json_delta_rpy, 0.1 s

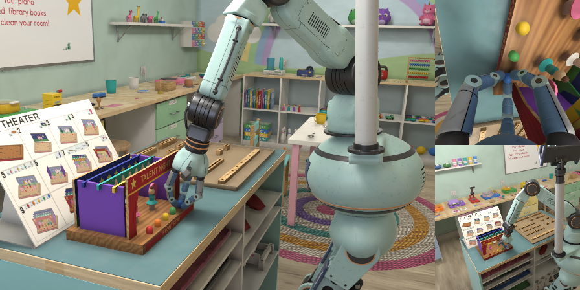R 356 376 43, 27 0 -96, 93 -24 26, 11, tips 0 -14 147, 12 6 147, -11 6 146. Base. Camera -120 1361 476, 35 -90 -25, -93 -36 2

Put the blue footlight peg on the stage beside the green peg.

{"arm": {"grip": 0.00, "thumb": {"thumb_x": 0.0, "thumb_y": -3.0, "thumb_z": 1.0}, "index": {"index_x": 4.3, "index_y": 1.8, "index_z": 2.0}, "middle": {"middle_x": -3.2, "middle_y": 1.9, "middle_z": 1.6}}}
